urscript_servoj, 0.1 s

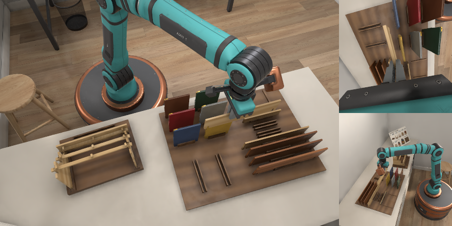R joints -17 10 79 0 90 -61, 729 204 225, 0 1 -100, -98 21 0, 5. Base. Camera 998 -154 930, -45 23 -86, 47 88 -1
servoj([-0.2950, 0.1714, 1.3830, 0.0041, 1.5793, -1.0662])
rq_move(244)
set_base([0.000, 0.000, 0.0000])

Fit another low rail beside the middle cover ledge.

servoj([-0.2083, 0.1016, 1.4480, -0.0043, 1.5883, -1.1617])
rq_move(255)
set_base([0.000, 0.000, -0.0001])
